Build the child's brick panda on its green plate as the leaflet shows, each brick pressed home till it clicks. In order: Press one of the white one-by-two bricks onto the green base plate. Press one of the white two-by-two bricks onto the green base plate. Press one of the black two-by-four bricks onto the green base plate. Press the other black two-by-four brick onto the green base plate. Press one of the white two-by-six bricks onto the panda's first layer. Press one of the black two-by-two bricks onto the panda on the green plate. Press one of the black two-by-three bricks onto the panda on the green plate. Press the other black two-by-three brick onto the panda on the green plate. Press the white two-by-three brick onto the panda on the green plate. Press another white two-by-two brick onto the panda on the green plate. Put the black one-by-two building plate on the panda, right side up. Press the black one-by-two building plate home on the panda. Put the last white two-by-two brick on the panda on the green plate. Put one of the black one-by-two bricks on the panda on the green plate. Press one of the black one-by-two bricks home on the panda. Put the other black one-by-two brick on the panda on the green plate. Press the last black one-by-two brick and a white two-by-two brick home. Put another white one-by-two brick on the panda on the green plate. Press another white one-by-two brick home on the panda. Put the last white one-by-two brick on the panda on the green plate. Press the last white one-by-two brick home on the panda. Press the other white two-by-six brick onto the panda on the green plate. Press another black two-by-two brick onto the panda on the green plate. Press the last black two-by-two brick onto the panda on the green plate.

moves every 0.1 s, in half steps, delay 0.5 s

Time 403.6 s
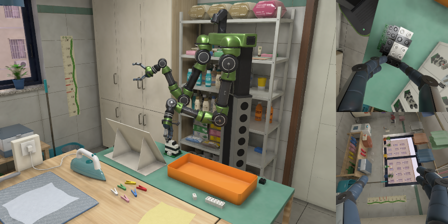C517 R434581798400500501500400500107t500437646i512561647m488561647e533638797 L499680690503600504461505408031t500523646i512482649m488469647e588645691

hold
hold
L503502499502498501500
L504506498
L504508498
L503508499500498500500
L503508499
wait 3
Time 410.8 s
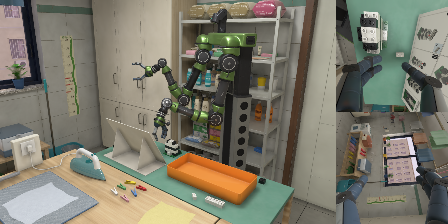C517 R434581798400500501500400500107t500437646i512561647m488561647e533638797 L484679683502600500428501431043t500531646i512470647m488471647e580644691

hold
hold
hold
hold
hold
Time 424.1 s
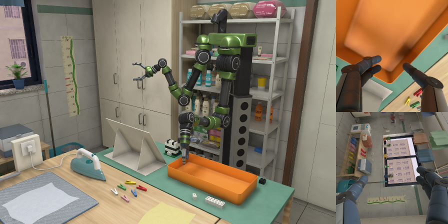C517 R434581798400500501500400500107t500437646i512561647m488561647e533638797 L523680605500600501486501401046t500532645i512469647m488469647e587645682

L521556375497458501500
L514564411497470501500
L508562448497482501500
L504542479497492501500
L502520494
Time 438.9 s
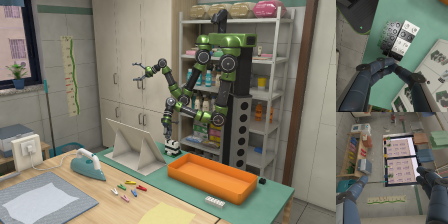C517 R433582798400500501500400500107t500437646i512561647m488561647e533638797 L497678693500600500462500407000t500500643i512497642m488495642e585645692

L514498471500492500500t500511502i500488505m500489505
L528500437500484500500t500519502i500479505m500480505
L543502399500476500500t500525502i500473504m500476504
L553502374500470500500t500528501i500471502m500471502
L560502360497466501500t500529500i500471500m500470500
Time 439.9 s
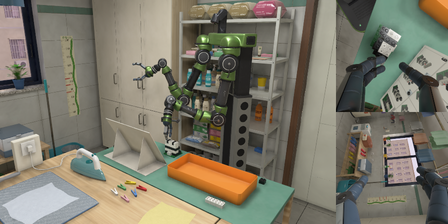C517 R434581798400500501500400500107t500437646i512561647m488561647e533638797 L499674680500600501475501403037t500528646i512474646m488475646e586645690

L563512352497464501500
L563512352497464501500
L561510351498464499500t500501500m500499500
L563512352498464499500
L561510351498464499500
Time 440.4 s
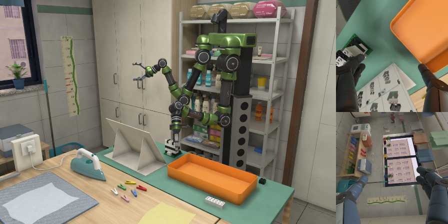C517 R434581798400500501500400500107t500437646i512561647m488561647e533638797 L513675647500600501503501400123t500571646i512430647m488430647e591645688

L563512352497462498500
L561510351496462499500
L563510352497464501500
L561510351497464501500
L563512352498464499500
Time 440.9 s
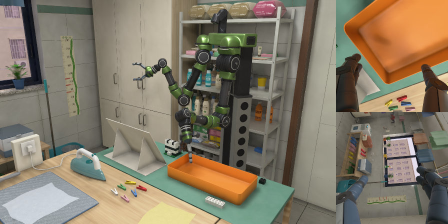C517 R434581798400500501500400500107t500437646i512561647m488561647e533638797 L527678614500600501530501405126t500575645i512426646m488426646e587645682

L560516352498464499500
L561522355498464499500
L558538363498466499500
L553556377498470499500
L537568412497478501500
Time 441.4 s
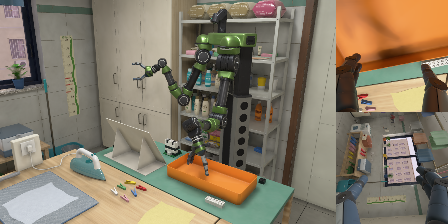C517 R434581798400500501500400500107t500437646i512561647m488561647e533638797 L541681582500600501555501417126t500575646i512426646m488426647e580641666

L523566448496486499500
L509546479
hold
hold
hold
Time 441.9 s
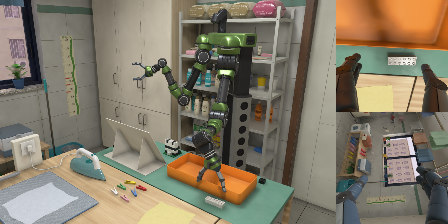C517 R434581798400500501500400500107t500437646i512561647m488561647e533638797 L554689550500600502576501434126t500575646i512426646m488426647e575629640

hold
L502498501
hold
hold
L501496503
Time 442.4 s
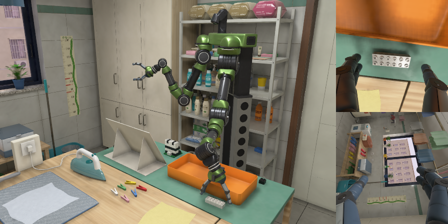C517 R434581798400500501500400500107t500437646i512561647m488561647e533638797 L557698543500600500579500439126t500575646i512426646m488426647e574623632

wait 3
L501512503502500501500t500492500i500509500m500508500
L498524503t500488500i500512500m500512500
L498530503t500489500i500512500m500511500
L499524502t500489499i500511499m500511499
L501514503t500489500i500511500m500511500
Lt500489500i500512500m500511500
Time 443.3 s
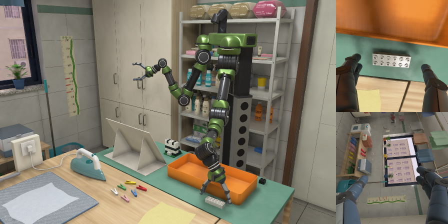C517 R434581798400500501500400500107t500437646i512561647m488561647e533638797 L557698543500600500579500439126t500575646i512426646m488426647e574623632

Lt500496500i500503500m500503500
Lt500485501i500512501m500511501
Lt500470498i500522500m500522500
Lt500461495i500530498m500529498
Lt500463495m500529498
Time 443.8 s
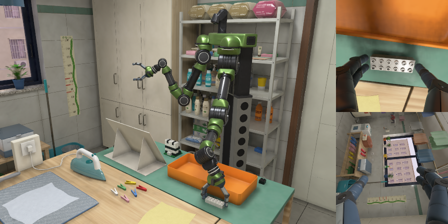C517 R434581797400500501500400500107t500437646i512561647m488561647e533638797 L556704543500600501579500439098t500558646i512443646m488443647e573620630

L503492502t500462494i500532497m500531497
L507466500500502500500t500463494
L517436497500504500500t500465495i500531498m500530498
L543408486499514502500
L575398478500522500500t500467496i500529498m500528498
L608406468500532500500t500468496i500528498m500527498
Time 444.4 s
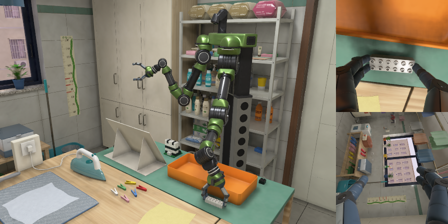C517 R434581798400500501500400500107t500437646i512561647m488561647e533638797 L556704543500600501579500439089t500553645i512447647m488447647e573620630

L628426460500540500500t500469497i500527498
L642456453500544500500m500526498
L646482451500546500500t500470498i500526499m500525499
L640518452500544500500
L627550457498540499500t500471498i500525499
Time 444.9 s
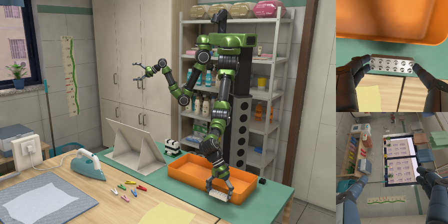C517 R434581798400500501500400500107t500437646i512561647m488561647e533638797 L562690541500600500575500434089t500553645i512447647m488447647e577625634

L588588472498526499500m500524499
L548608489498514499500
L517600499
L503574502
L499540504
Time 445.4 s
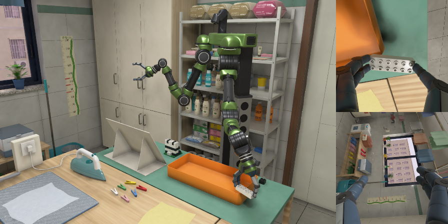C517 R434581798400500501500400500107t500437646i512561647m488561647e533638797 L592682531500600501549501413089t500553645i512447647m488447647e591625631

L499516504
hold
hold
hold
hold
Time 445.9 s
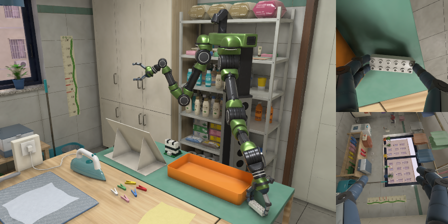C517 R434581797400500501500400500107t500437646i512561647m488561647e533638797 L604702527501600502538501408089t500553645i512447647m488447647e597620625

hold
Lt500485500i500513500m500512500
Lt500501500i500500501m500500501
L502498501t500501500i500499500m500499500
Lt500502500i500497500m500497500
Lt500503500i500497500m500497500
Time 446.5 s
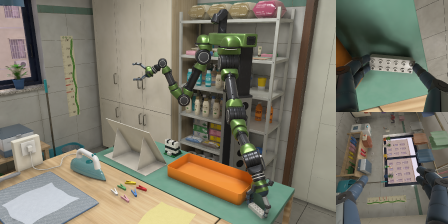C517 R434581798400500501500400500107t500437646i512561647m488561647e533638797 L604704527501600501538501408092t500555645i512446647m488446647e597619624

Lt500508500i500493500m500493500
hold
Lt500504501i500497500m500497500
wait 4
L501496503
hold
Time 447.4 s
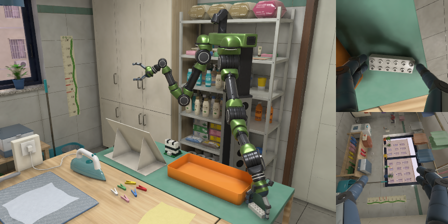C517 R434581798400500501500400500107t500437646i512561647m488561647e533638797 L604704527501600501538501408107t500563645i512439647m488439647e597619624

L501486503
L501472503
L501448503
L501422503
L502408501
L501408503
L502428501
L501460503
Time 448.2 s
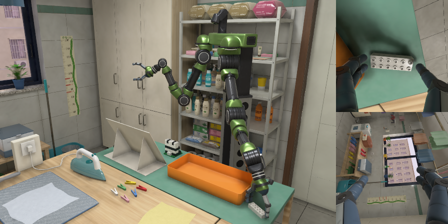C517 R434581798400500501500400500107t500437646i512561647m488561647e533638797 L604701527501600501538501408106t500562646i512439647m488439647e597620625

hold
hold
hold
B498503497
B490510487
